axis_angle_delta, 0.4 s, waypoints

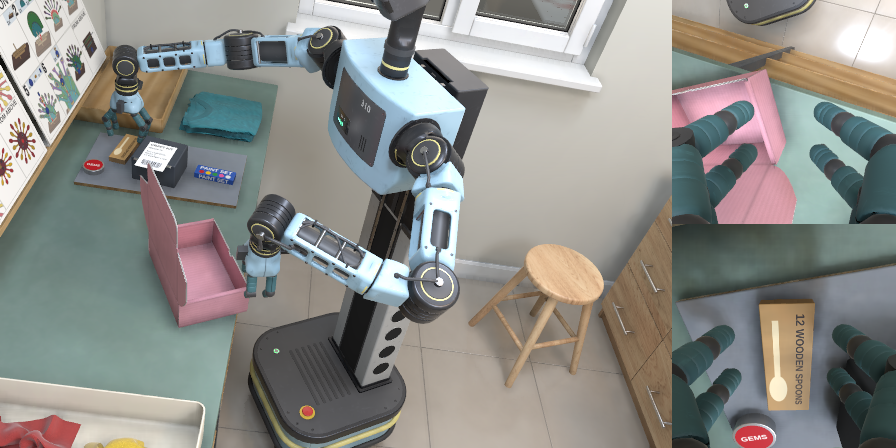R 492 -552 860, 0 0 -100, -80 59 0, 69, tips 19 -43 131, 19 42 131, -19 42 131, -19 -42 131. L 416 208 998, -7 -25 -97, 25 93 -26, 41, tips 18 29 131, 19 -29 131, -19 -29 131, -19 28 131. Base. Camera 842 1037 1960, -44 -63 -64, -88 44 18

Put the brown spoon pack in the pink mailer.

right position: -0.6 -0.1 -2.9; rotation: -0.56 -0.79 0.25 4.1; gripper: 6.8; thumb: 0.0 0.0 0.0; index: 0.0 0.0 -0.1; middle: 0.0 0.1 0.0; ring: 0.0 0.0 0.0
left position: 0.0 0.0 0.0; gripper: 4.1; thumb: 0.0 0.0 0.0; index: 0.0 0.0 0.0; middle: 0.0 0.0 0.0; ring: 0.0 0.0 0.0
base: 0.0 0.0 0.0
